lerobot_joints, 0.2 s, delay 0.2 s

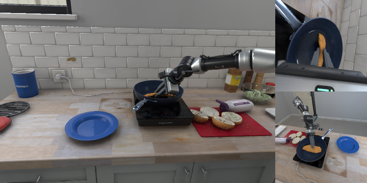R joints -15 52 35 62 127 -35 -35, 719 426 96, 61 31 -73, 77 1 64, 15. Torso joints 144. Camera -166 616 487, 92 -8 -39, -8 -100 2
{"j1.pos": -15.3, "j2.pos": 52.2, "j3.pos": 35.4, "j4.pos": 61.7, "j5.pos": 127.0, "j6.pos": -35.3, "j7.pos": -34.7, "grip.pos": 12, "t1.pos": 143.7}

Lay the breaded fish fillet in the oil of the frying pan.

{"j1.pos": -15.1, "j2.pos": 52.3, "j3.pos": 35.9, "j4.pos": 61.1, "j5.pos": 127.2, "j6.pos": -35.8, "j7.pos": -35.5, "grip.pos": 24, "t1.pos": 143.7}
